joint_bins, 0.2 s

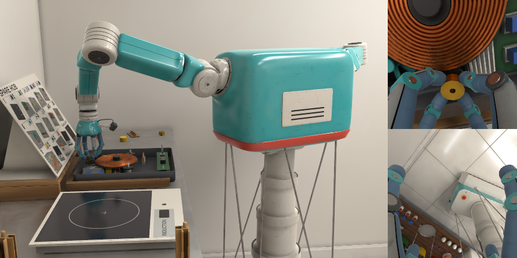R joints 71 76 -69 121 -88 83 81, 391 -302 927, -1 1 -100, -93 37 1, 126, tips 0 -73 123, 72 0 123, 0 72 123, -72 0 123. L joints 16 113 -48 110 -77 53 -161, 287 579 864, 0 2 -100, -98 -18 -1, 23, tips 0 20 123, 19 0 123, 0 -17 123, -17 0 123. Torso joints 421. Base. Camera -1120 860 1296, 88 -42 -24, -43 -90 0

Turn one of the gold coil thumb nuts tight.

128 128 128 128 128 128 128 255 128 128 128 128 128 128 128 128 128 128 128 128 128 128 128 128 127 129 142 56 128 131 128 130 128 128 128 126 128 125 128 128 128 128 128 128
